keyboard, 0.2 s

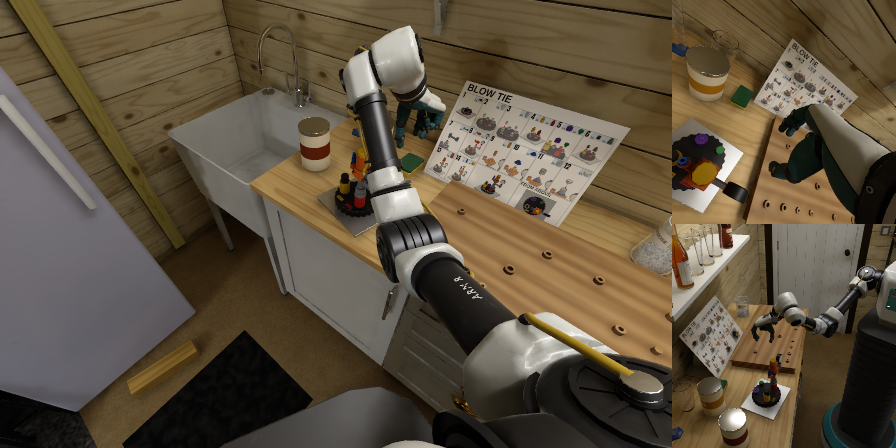R 170 374 600, 0 100 0, 76 0 65, 50, tips 15 14 124, 24 79 125, 6 80 125, -10 39 64, -22 39 58. Base. Head -21 48. Camera 1548, 0 75 67, 100 0 0

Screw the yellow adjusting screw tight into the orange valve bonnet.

> d35 r6 s3 ring 0 0 1
